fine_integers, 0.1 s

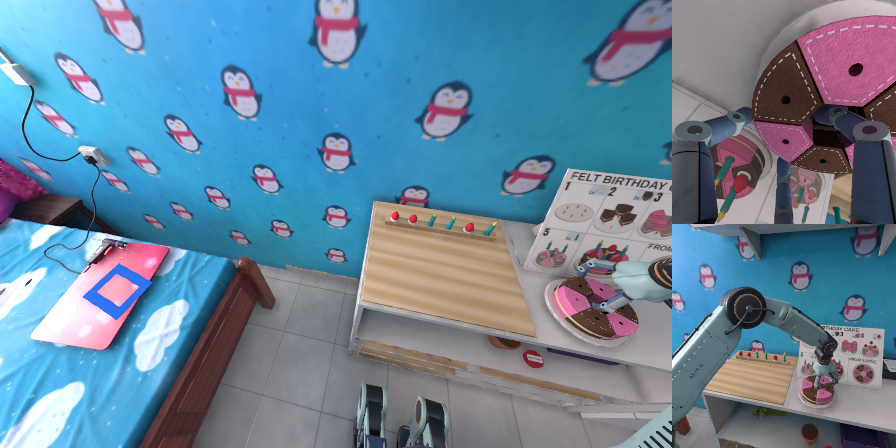R 449 -399 48, 24 -5 -97, -1 100 -6, 77, tips 0 -46 146, 41 23 146, -40 23 146. Base. Camera 59 226 615, 63 14 -77, 21 -98 0
44857,-39935,4834,-263,28934,-833,7660,0,-4628,14620,4050,2302,14611,-4010,2262,14602,0,0,0

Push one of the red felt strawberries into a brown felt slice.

44857,-39935,7234,-267,28931,-846,7729,0,-4735,14620,4077,2331,14614,-4061,2270,14602,-3,16,-1
